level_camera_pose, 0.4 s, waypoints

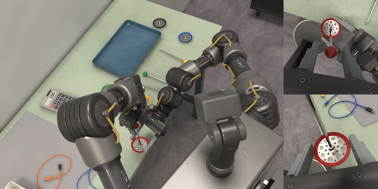R -99 1259 630, -58 55 -60, -72 1 70, 66. L -103 1117 628, 1 100 0, 43 -1 90, 42. Camera 2199, -6 83 56, 100 7 0
R475815408442555440428501570066 L474779407501600500543499590042

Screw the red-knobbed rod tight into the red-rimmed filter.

R478815416440554441430500571056 L475768407
